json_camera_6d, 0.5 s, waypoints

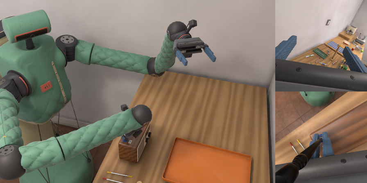R -57 203 1371, -34 52 79, 62 -50 60, 8. L 234 -119 1149, 31 66 -69, -95 15 -29, 110. Base. Camera 1171, 0 -77 -63
{"right": {"position": [-0.057, 0.203, 1.371], "rotation": [-0.703, -0.695, 0.152, 0.625, -0.501, 0.599], "gripper": 0.008}, "left": {"position": [0.234, -0.119, 1.149], "rotation": [0.088, -0.741, -0.666, -0.946, 0.148, -0.289], "gripper": 0.110}, "base": [0.000, 0.000, 0.000]}

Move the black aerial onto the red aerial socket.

{"right": {"position": [-0.056, 0.197, 1.368], "rotation": [-0.893, -0.393, -0.218, 0.092, -0.634, 0.768], "gripper": 0.000}, "left": {"position": [0.234, -0.121, 1.149], "rotation": [0.089, -0.741, -0.666, -0.946, 0.147, -0.290], "gripper": 0.110}, "base": [0.000, 0.000, 0.000]}
